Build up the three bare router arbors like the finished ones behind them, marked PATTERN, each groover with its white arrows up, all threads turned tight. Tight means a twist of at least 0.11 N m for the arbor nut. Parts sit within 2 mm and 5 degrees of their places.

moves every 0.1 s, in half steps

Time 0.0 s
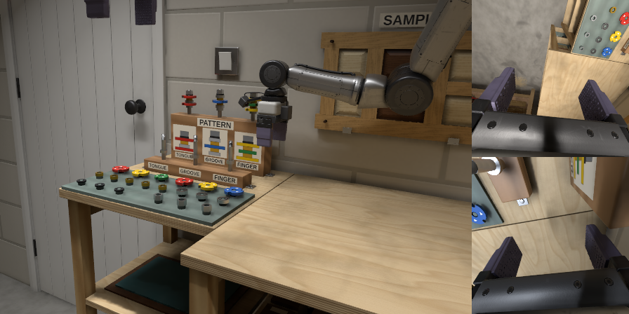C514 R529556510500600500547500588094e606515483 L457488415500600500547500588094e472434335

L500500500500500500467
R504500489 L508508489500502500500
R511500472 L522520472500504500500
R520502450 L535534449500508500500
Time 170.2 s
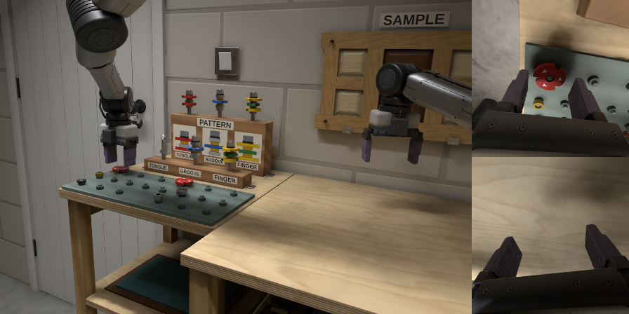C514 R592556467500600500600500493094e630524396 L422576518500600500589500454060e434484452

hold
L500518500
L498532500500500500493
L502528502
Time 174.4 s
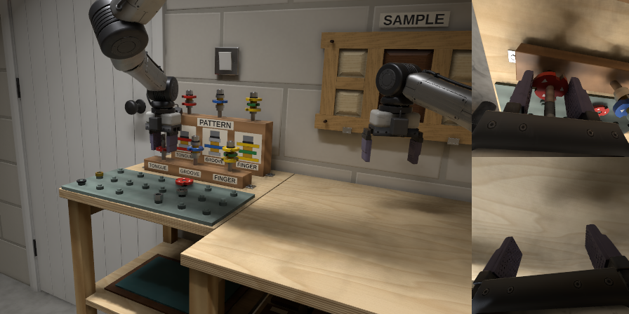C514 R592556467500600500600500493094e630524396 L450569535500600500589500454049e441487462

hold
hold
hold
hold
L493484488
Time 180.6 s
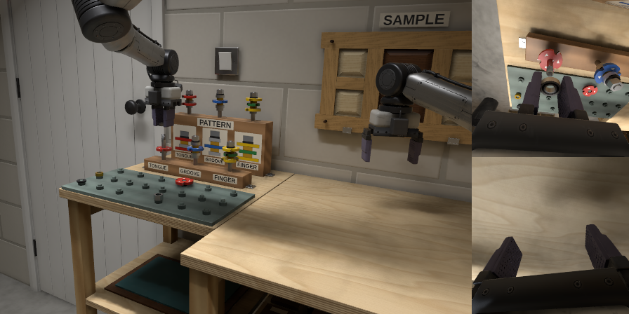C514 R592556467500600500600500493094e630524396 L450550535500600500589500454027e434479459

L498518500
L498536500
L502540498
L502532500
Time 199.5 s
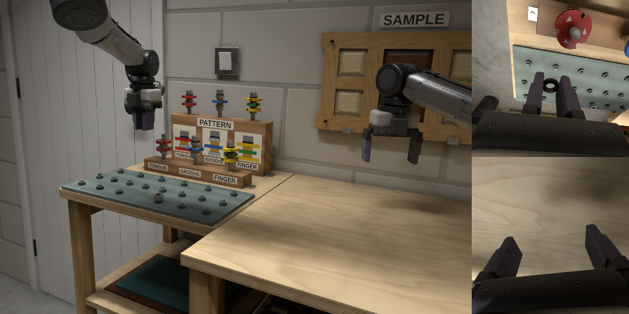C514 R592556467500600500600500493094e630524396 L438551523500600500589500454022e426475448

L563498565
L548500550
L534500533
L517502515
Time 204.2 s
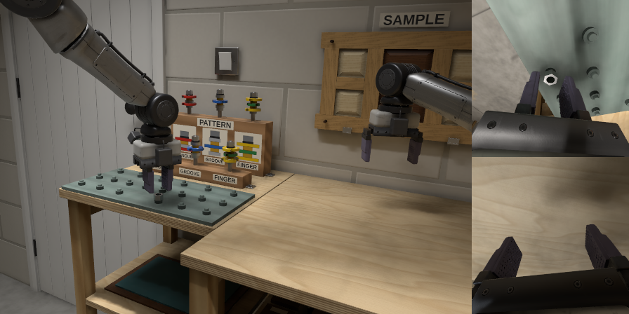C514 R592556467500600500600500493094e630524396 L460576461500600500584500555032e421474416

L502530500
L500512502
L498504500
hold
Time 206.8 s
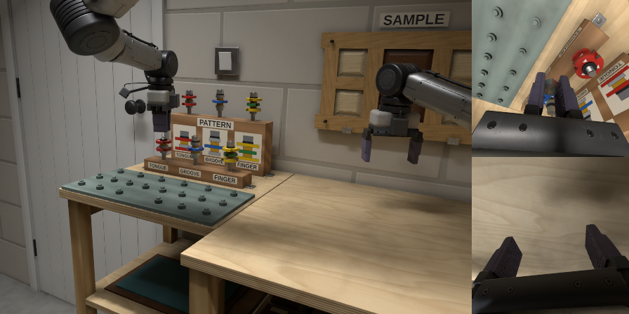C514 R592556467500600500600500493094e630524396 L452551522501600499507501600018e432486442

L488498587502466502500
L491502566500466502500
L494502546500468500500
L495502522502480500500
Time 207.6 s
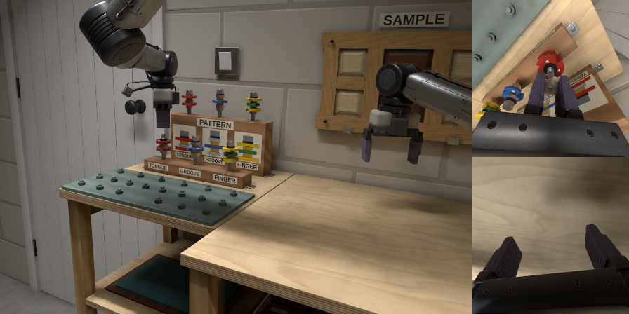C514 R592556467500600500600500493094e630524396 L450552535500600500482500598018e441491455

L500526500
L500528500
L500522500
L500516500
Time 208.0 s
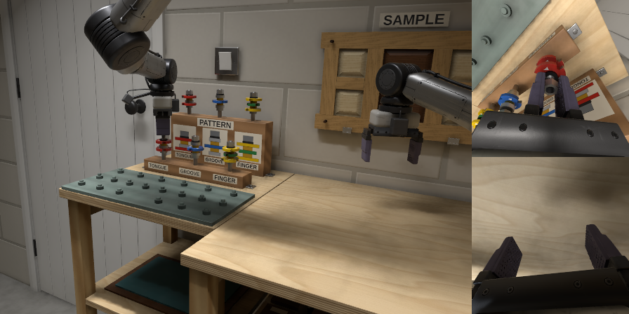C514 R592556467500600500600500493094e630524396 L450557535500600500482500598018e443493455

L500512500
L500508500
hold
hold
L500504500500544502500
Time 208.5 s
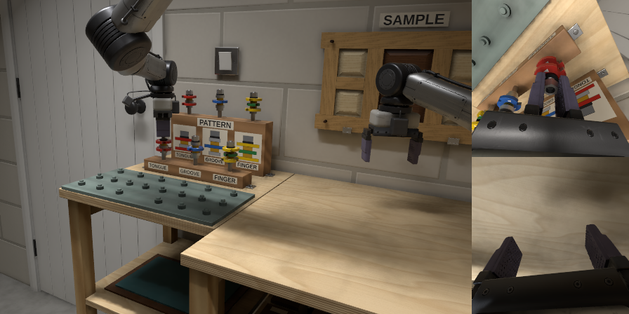C514 R592556467500600500600500493094e630524396 L450558535500600500482500598018e443493455

L500504500500590502500
L500504500500608500500e482476509
L500504500500610500500
L500504500500610500500
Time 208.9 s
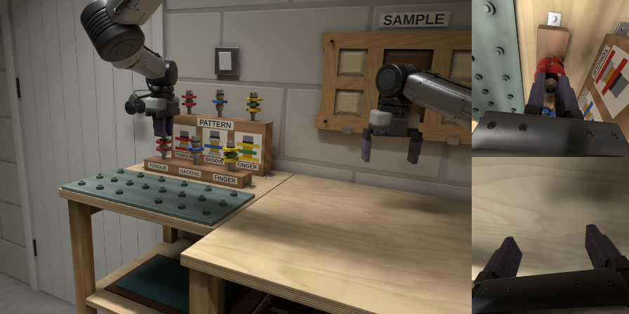C514 R592556467500600500600500493094e630524396 L450558535500600500552500585018e440489457

L500504500500608500500
L500504500500610500500
L500504500500610500500
L500504500500608500500
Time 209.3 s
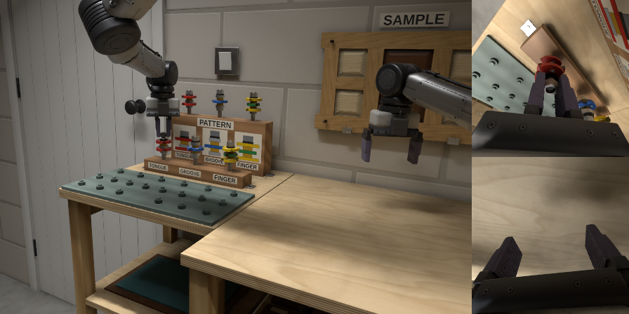C514 R592556467500600500600500493094e630524396 L450558535500600500599500511018e438485459

L500504500500610500500
L500504500500610500500
L500504500500608500500
L500504500500608500500
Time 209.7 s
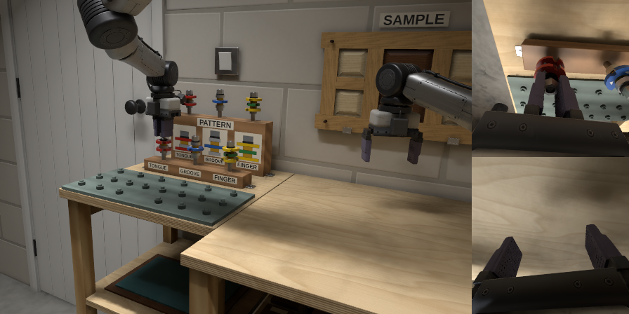C514 R592556467500600500600500493094e630524396 L450558535500600500583500444018e437483460

L500504500500610500500
L500504500500610500500
L500504500500610500500
L500504500500610500500
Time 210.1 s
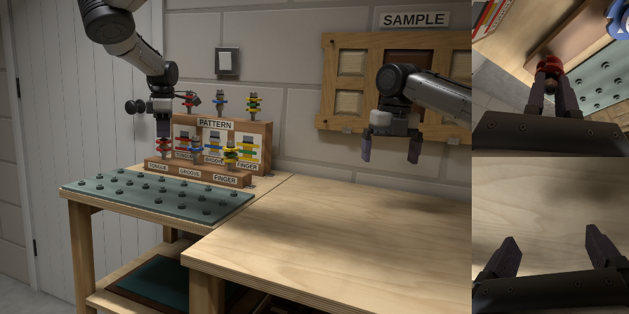C514 R592556467500600500600500493094e630524396 L450558535500600500515500401018e436480461

L500504500500608500500e494484508
L498504500500608500500
L498504500500610500500
L498504500500610500500
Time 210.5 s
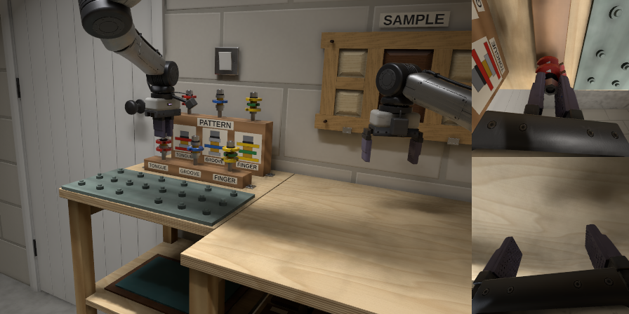C514 R592556467500600500600500493094e630524396 L450558535500600500431500427018e434477463

L498504500500602500510
L500504500500564500500
L500504500500524500500
hold
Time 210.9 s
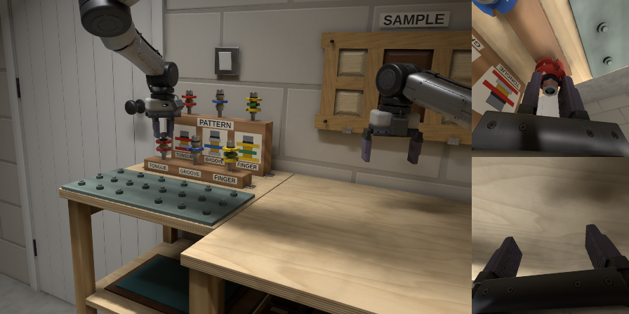C514 R592556467500600500600500493094e630524396 L450559535500600500409500458028e434476463

L500500500
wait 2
L500498500500454500500
L500498500500408500500
L500500500500392500500
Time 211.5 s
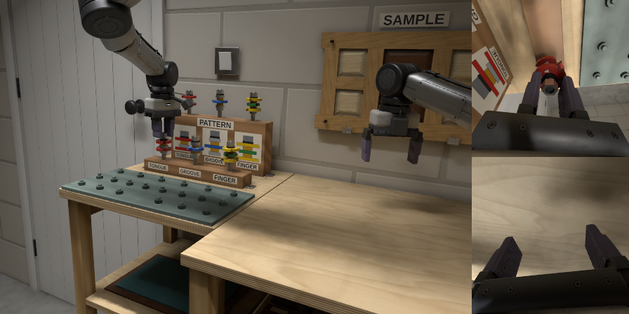C514 R592556467500600500600500493094e630524396 L450558535500600500435500424028e434477463

L500500500500390500500
L500500500500388500500
L500498500500388500500
L500500500500388500500e502506496
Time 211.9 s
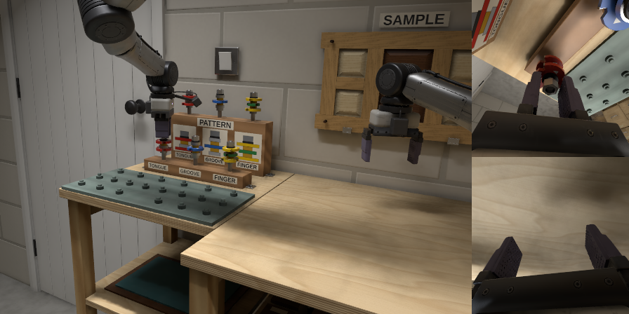C514 R592556467500600500600500493094e630524396 L450558535500600500514500401028e435480461

L500500500500388500500
L500498500500390500500
L500500500500390500500
L500502500500390500500
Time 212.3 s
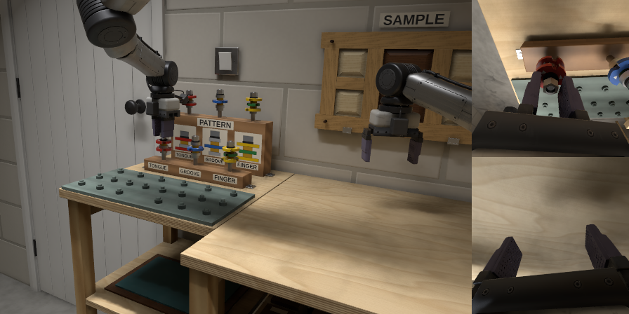C514 R592556467500600500600500493094e630524396 L450558535500600500576500435028e436482460

L500500500500388500500
L500500500500388500500
L500500502500388500500
L502502500500388500500e506512496
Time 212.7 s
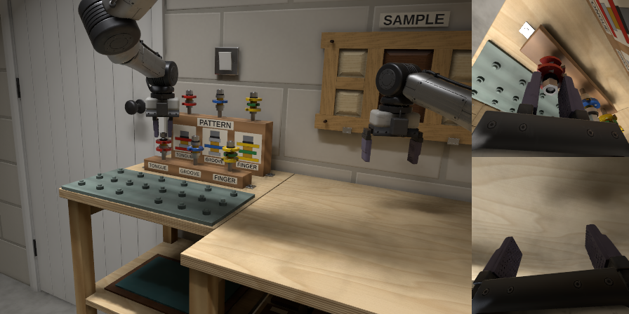C514 R592556467500600500600500493094e630524396 L450558535500600500597500524028e438485459

L500500500500388500500
L500500500500390500500
L500500498500390500500
L500500500500388500500
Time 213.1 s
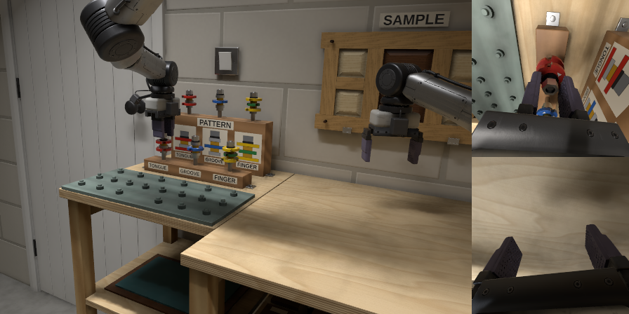C514 R592556467500600500600500493094e630524396 L450558535500600500548500588028e440489457

L500500500500396500500
L502500500500436500500
L500500500500478500500
hold
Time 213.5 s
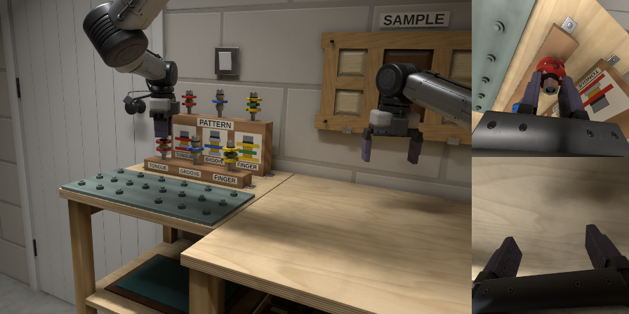C514 R592556467500600500600500493094e630524396 L450558535500600500510500600028e442491456

L500500500500500500483
hold
hold
hold
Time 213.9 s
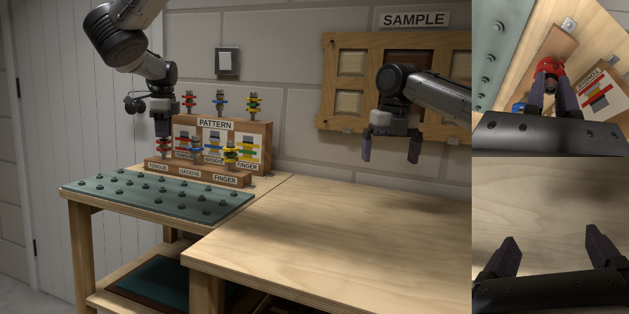C514 R592556467500600500600500493094e630524396 L450558535500600500510500599019e442491456

hold
hold
L500500500500508500500
L500500500500546500490
L500500500500588500500
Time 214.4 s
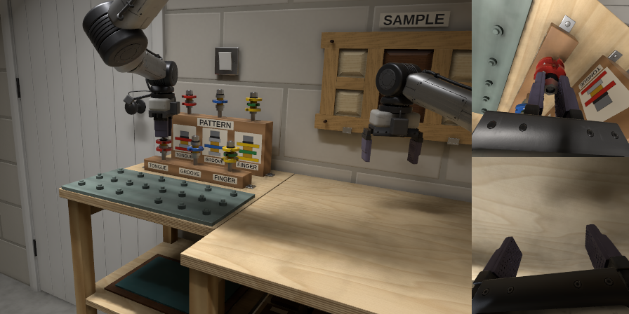C514 R592556467500600500600500493094e630524396 L450558535500600500524500597018e441491456

L500500500500608500500
L500500500500610500500
L500500500500610500500e486476509
L500500500500612500500
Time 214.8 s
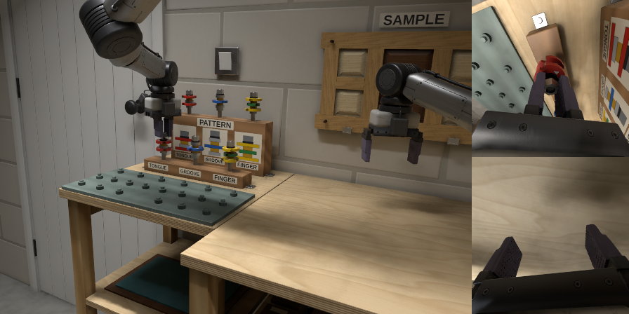C514 R592556467500600500600500493094e630524396 L450558535500600500582500557018e438486458

L500500500500612500500
L500500500500612500500
L500500500500612500500
L500500500500612500500
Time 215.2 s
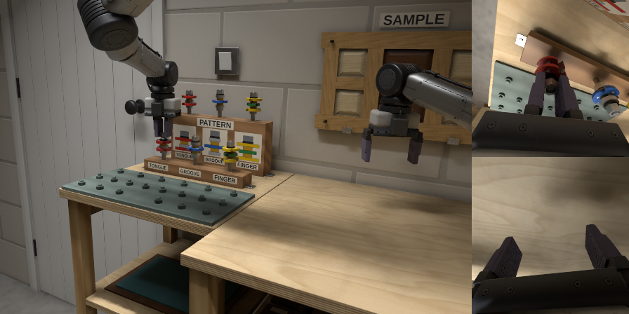C514 R592556467500600500600500493094e630524396 L450558535500600500597500477018e437483460

L500500500500610500500
L500500500500610500500
L500500500500612500500
L500500500500612500500
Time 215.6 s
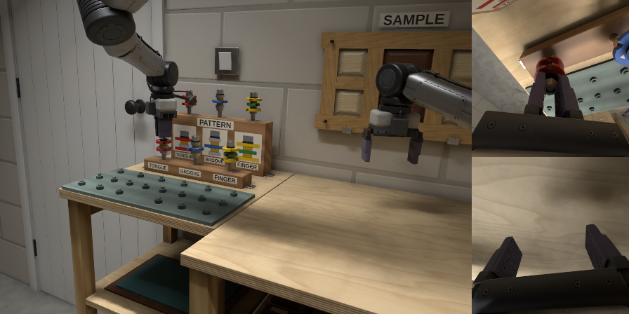C514 R592556467500600500600500493094e630524396 L450558535500600500539500408018e436480461

L500500500500610500500
L500500500500612500500
L500500500500612500500
L500500500500612500500
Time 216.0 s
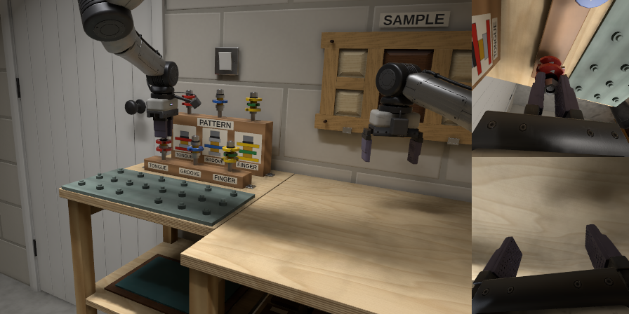C514 R592556467500600500600500493094e630524396 L450558535500600500467500406018e435478462

L500500500500612500500
L500500500500604500510e496486508
L500500500500564500500
L500500500500522500500
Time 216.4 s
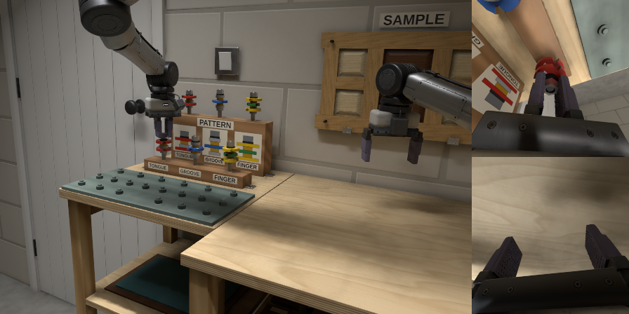C514 R592556467500600500600500493094e630524396 L450558535500600500409500457018e434476463

L500500500500504500500
hold
hold
hold
hold
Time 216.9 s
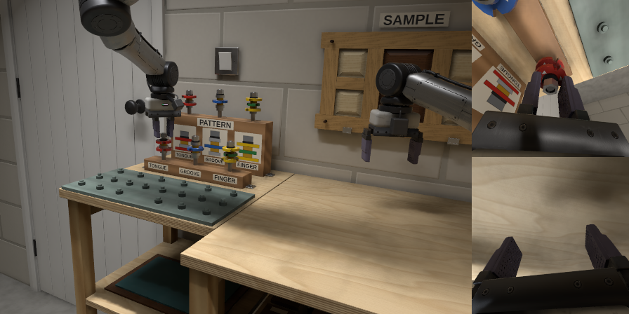C514 R592556467500600500600500493094e630524396 L450558535500600500409500459028e434476463

L500500500500454500500
L500500500500406500500
L500500500500390500500
L500500500500388500500
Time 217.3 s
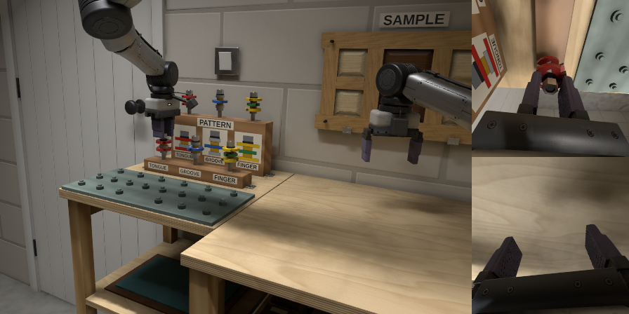C514 R592556467500600500600500493094e630524396 L450558535500600500452500412028e435477462

L500502500500388500500
L500500500500388500500
L500500500500388500500
L500500500500390500500e502506498
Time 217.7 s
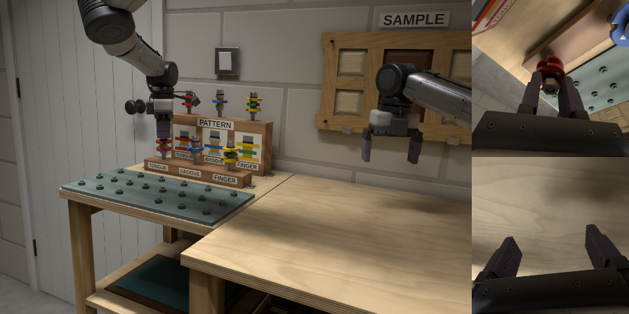C514 R592556467500600500600500493094e630524396 L450559535500600500534500406028e436480461

L500500500500390500500
L500500500500388500500
L500500500500388500500
L500500500500390500500
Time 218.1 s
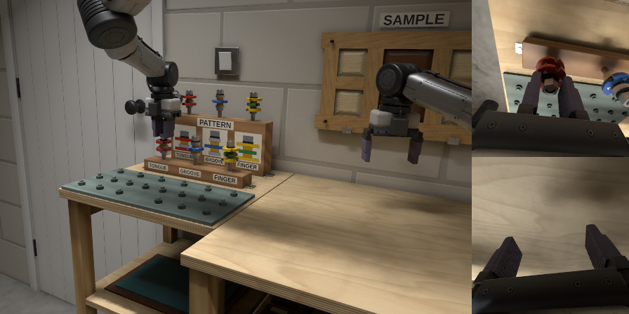C514 R592556467500600500600500493094e630524396 L450558535500600500588500453028e436482460

L500500500500388500500
L500500500500388500500
L500500500500388500500
L500500500500390500500
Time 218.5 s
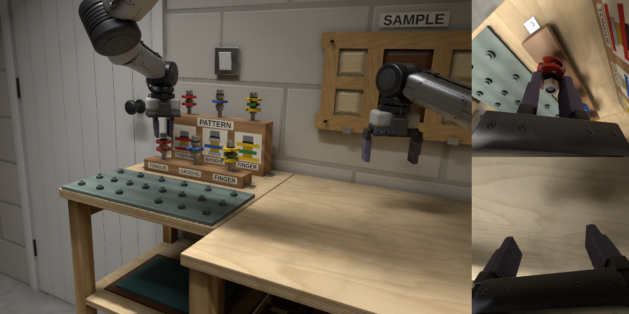C514 R592556467500600500600500493094e630524396 L450558535500600500590500543028e438486458

L500500500500388500500
L500500500500388500500e508512496
L500500500500390500500
L500500500500398500500
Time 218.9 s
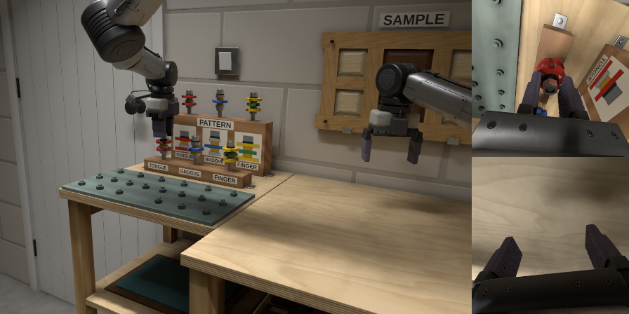C514 R592556467500600500600500493094e630524396 L450558535500600500538500592028e440489457

L502502500500436500500
L500500500500476500500
hold
L500500500500500500483
hold
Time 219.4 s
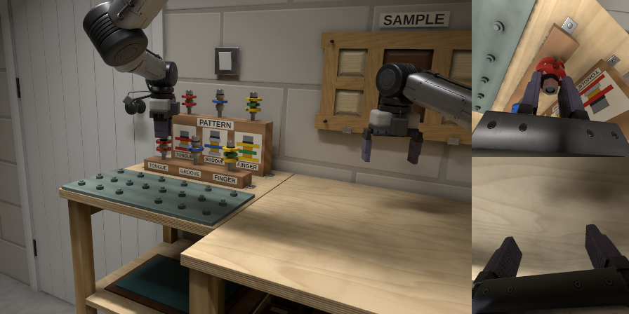C514 R592556467500600500600500493094e630524396 L450558535500600500510500600028e441491456

L500500500
hold
hold
hold
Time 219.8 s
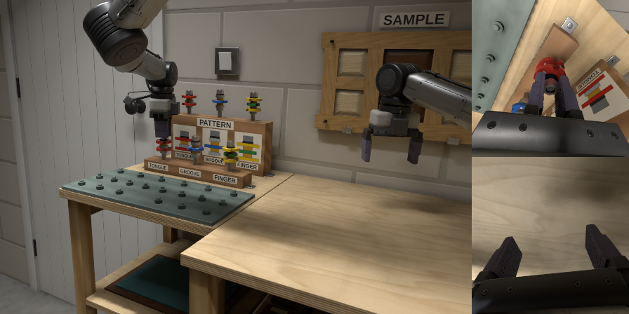C514 R592556467500600500600500493094e630524396 L450558535500600500510500600019e441491456

L500500500500508500500
L500500500500548500500
L500500500500588500500
L500500500500606500500
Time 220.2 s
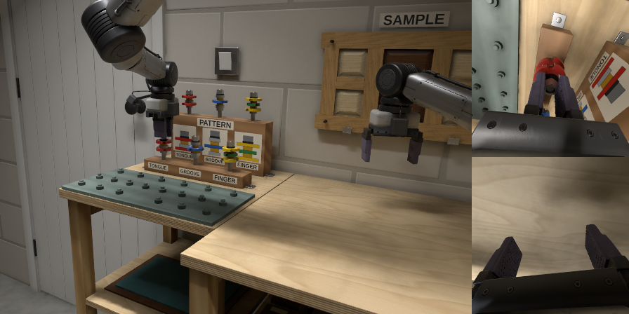C514 R592556467500600500600500493094e630524396 L450559535500600500552500586018e440489457

L500500500500612500500
L500500500500612500500
L500500500500612500500
L500500500500612500500
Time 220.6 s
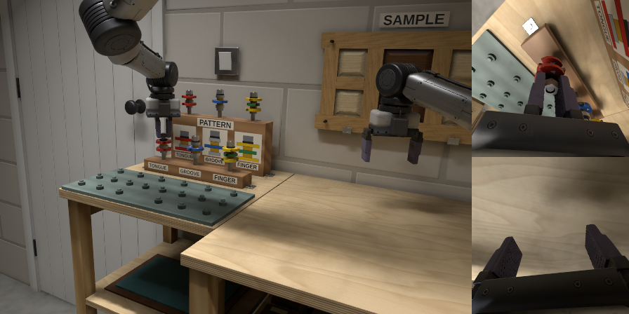C514 R592556467500600500600500493094e630524396 L450559535500600500598500519018e438486459

L500500500500612500500
L500500500500612500500
L500500500500610500500e490480508
L500500500500610500500
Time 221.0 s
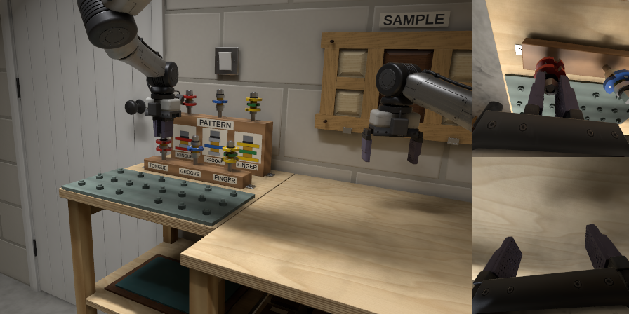C514 R592556467500600500600500493094e630524396 L450559535500600500580500440018e436482460

L500500500500612500500
L500500500500612500500
L498500500500610500500
L498500500500612500500
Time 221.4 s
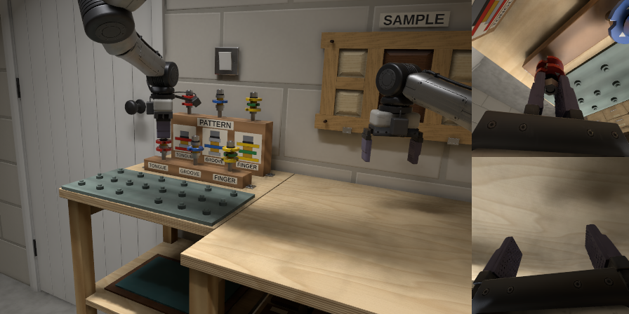C514 R592556467500600500600500493094e630524396 L450559535500600500519500402018e435480461

L498500500500612500500
L498500500500612500500
L498500500500612500500
L498500500500610500500
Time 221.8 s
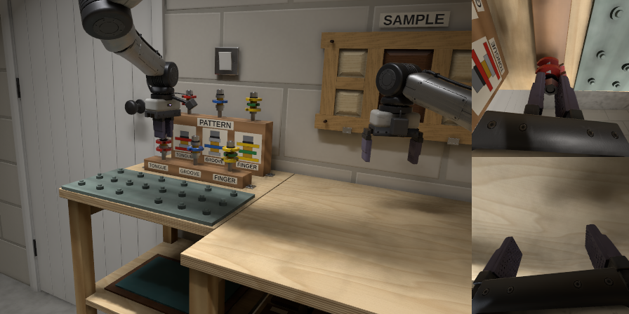C514 R592556467500600500600500493094e630524396 L450559535500600500439500420018e435477462

L498500500500604500510
L498500500500566500500
hold
hold
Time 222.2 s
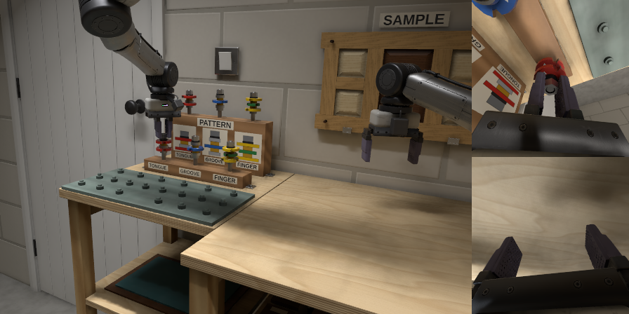C514 R592556467500600500600500493094e630524396 L450559535500600500409500459023e434476463

hold
L502500500500500500500
hold
hold
hold
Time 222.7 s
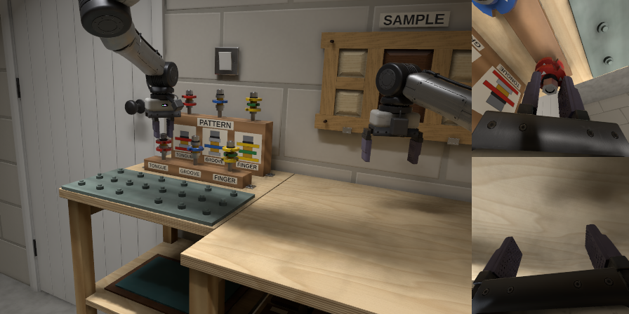C514 R592556467500600500600500493094e630524396 L450559535500600500409500459028e434476463

L500500500500454500500
L500500500500406500500
L500500500500390500500e502504498
L500500500500390500500
